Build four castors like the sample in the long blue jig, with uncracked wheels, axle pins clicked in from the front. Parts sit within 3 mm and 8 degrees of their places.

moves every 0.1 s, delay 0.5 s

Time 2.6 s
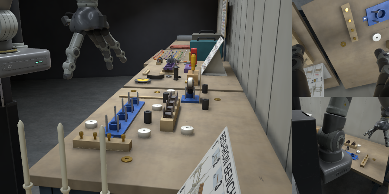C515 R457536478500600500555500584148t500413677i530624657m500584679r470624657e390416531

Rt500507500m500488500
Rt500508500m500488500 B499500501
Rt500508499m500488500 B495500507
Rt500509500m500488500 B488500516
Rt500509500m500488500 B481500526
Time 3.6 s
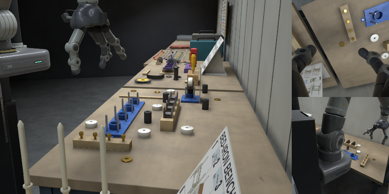C515 R456535483500600500552500585087t500437676i530625657m500547678r470625657e386416535

Rt500512500 B449497569
Rt500512500 B446496573
Rt500502499m500496499 B443496577
Rt500507498i500496504m500487497r500496504 B442496578
Rt500501500i500501500m500499500r500501500 B441496579
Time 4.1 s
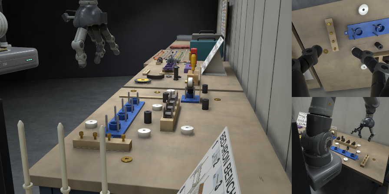C515 R449535515500600500535500594061t500451676i530625657m500535678r470625657e370416554

R500500500t500508499i500497503m500493498r500497503 B440495580
Rt500502501i500501499m500507502r500501499 B441495579
B443496575
B446496571
Ri500502498m500503500r500502498 B449496569
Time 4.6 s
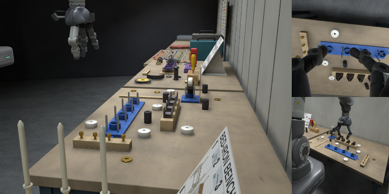C515 R427535560500600500507500600040t500462675i530624658m500526676r470624658e339416574

R500500499 B453497563
B457497556
Ri500503497r500503497 B463498550
B468498542
B474498534
